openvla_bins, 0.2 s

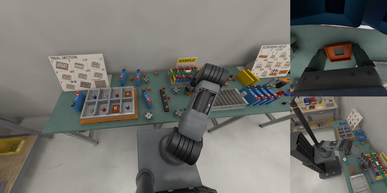R 404 -44 882, 0 56 83, 94 -29 20, 76. Base. Head -5 56. Camera 718, 0 -56 -83

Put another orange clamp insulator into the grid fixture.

127 128 128 128 129 127 100 128 128 128 128 128
